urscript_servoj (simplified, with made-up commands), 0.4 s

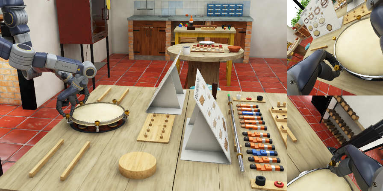R joints -2 67 -90 32 87 -107 -166, 477 -94 71, -1 0 -100, -93 -36 1, 17, tips 15 30 125, 24 61 126, 7 62 126, -10 40 66, -22 39 60. L joints -12 15 -23 89 -28 -88 66, 477 83 71, 0 0 -100, -84 -55 0, 16, tips 15 -31 125, 24 -62 126, 7 -62 126, -10 -40 66, -22 -40 59. Torso joints 708. Base. Camera 1114 -1415 654, -18 93 -33, 98 19 -1
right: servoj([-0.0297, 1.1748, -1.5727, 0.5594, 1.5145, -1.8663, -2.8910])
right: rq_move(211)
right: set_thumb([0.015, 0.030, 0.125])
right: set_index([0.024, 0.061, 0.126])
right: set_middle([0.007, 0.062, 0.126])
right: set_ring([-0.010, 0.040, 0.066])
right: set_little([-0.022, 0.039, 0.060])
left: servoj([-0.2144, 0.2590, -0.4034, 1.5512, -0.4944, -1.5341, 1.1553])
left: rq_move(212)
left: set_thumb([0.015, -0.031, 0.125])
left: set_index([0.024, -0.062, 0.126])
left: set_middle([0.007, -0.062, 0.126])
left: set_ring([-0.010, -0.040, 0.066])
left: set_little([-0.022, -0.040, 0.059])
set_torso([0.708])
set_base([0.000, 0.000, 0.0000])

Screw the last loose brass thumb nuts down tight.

right: servoj([0.0646, 1.1502, -1.4937, 0.5683, 1.6135, -1.8069, -2.5809])
right: rq_move(255)
right: set_thumb([0.017, 0.052, 0.117])
right: set_index([0.023, 0.052, 0.122])
right: set_middle([0.006, 0.051, 0.121])
right: set_ring([-0.010, 0.040, 0.062])
right: set_little([-0.021, 0.039, 0.057])
left: servoj([-0.0898, 0.1538, -0.3913, 1.6608, -0.3322, -1.2896, 0.6719])
left: rq_move(255)
left: set_thumb([0.018, -0.054, 0.117])
left: set_index([0.022, -0.050, 0.122])
left: set_middle([0.006, -0.052, 0.121])
left: set_ring([-0.010, -0.040, 0.062])
left: set_little([-0.021, -0.040, 0.056])
set_base([0.000, 0.000, -0.0002])
